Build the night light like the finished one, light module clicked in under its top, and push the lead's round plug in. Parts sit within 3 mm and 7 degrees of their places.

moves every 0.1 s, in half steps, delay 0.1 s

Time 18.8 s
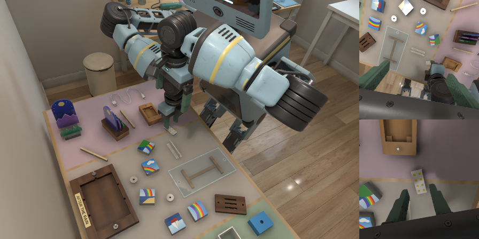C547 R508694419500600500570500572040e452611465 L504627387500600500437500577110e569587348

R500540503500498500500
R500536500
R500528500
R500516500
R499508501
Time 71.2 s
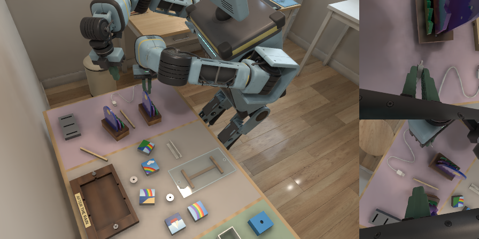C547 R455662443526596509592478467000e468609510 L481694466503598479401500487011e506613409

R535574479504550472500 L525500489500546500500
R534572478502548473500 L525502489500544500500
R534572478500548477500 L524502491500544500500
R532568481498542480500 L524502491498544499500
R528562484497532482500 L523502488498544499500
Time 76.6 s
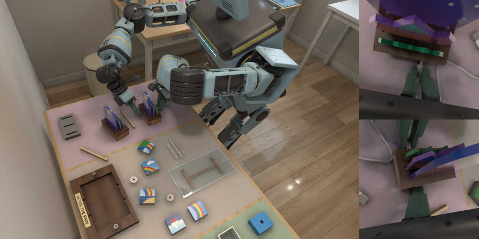C547 R474701437555582484545455423000e461633518 L495702450481598489451500587011e515613388

R503500502 L493498496
R505502503 L491500495499500502500
R509504505 L488500493
R513504505 L484500491498500503500
R517504507 L481498489497500505500
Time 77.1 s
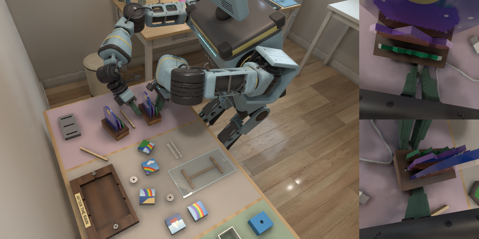C547 R474701438554583483545455423000e461632520 L493702449481598489451500587011e515613387

R520508509 L477498487498498508500
R520508509 L477498487
R523508508503496495500 L474498485496498507500
R525508509
hold
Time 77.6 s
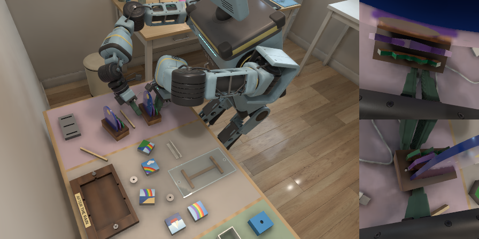C547 R474701438552583481544454423000e461632521 L492702449481598489451500587011e515613387

hold
hold
R520504505 L483498490496498507500
R513502501 L490498494497498505500
R507500500 L495498497498500503500e500490504
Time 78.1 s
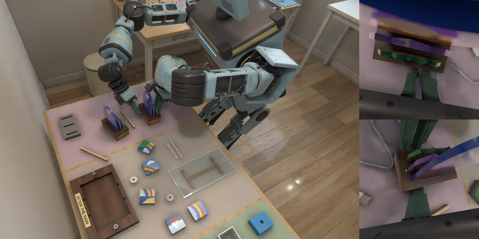C547 R474701438553583481544454423000e461632520 L492702449481598489451500587011e515614387

R503498499 L500498500499500502515
R503498499 L502498501500500500500
hold
hold
R500500500
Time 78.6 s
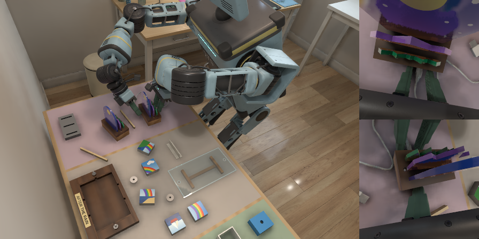C547 R475700438555582483545455423000e461633519 L492702449481597489451500587026e515613387

R497494498 L502492501
R491486495 L503484502
R486476492 L505474503
R483472493 L509468505
R482466503502500508500 L516458509503500495500
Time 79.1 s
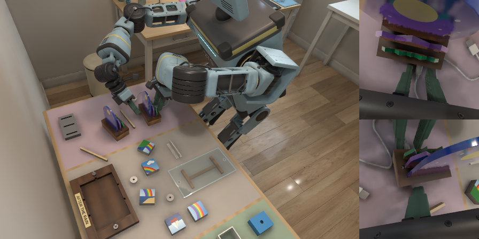C547 R472697436555582484545454423000e462631517 L493697449480597489451500587026e517609387

R482458520505500519500 L523446513506500490500
R479448541510500531500 L530434517510500483500
R476444558512500539500e501400542 L536430521512500479500
R476446567514500545500 L532436521511500481500
R476450569515500546500 L525448517508500486534
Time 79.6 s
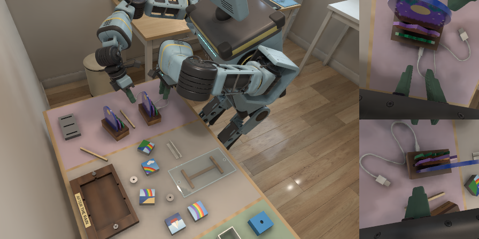C547 R467685444536593489553470421000e461615524 L499683453492600496451500587026e521603384

R477458568514500540500 L519464511506500490500
R480462560509500533540 L512474507503500495500
R485474547506500522540 L505486503
R491484532505500512540
R496494516504500505540
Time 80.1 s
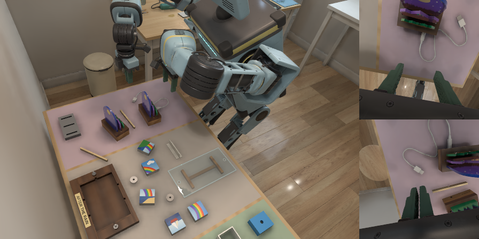C547 R461674461502600499558497419012e466595535 L504673456499600500451500587060e523601383

R498498503502500501534
hold
hold
hold
hold
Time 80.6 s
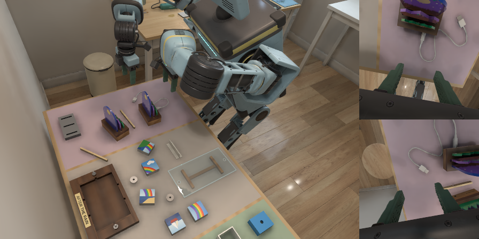C547 R461673463500600500558500419060e466593536 L504673456499600500451500587060e523601383

hold
hold
hold
R502500501
hold
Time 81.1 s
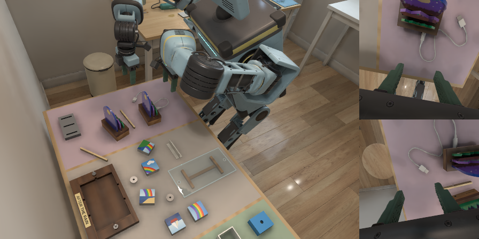C547 R461673463500600500558500419060e466593536 L504673456499600500451500587060e523601383

hold
hold
hold
hold
hold
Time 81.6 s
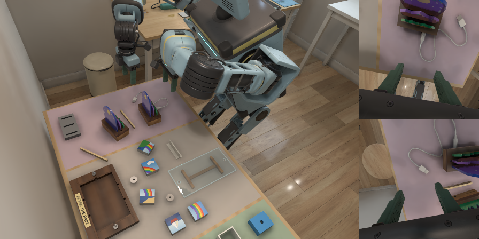C547 R461673463500600500558500419060e466593536 L504673456499600500451500587060e523601383

hold
hold
hold
hold
hold
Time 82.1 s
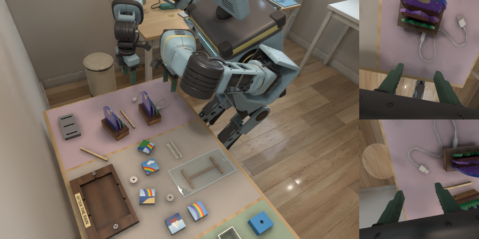C547 R461673463500600500558500419060e466593536 L504673456499600500451500587060e523601383

done
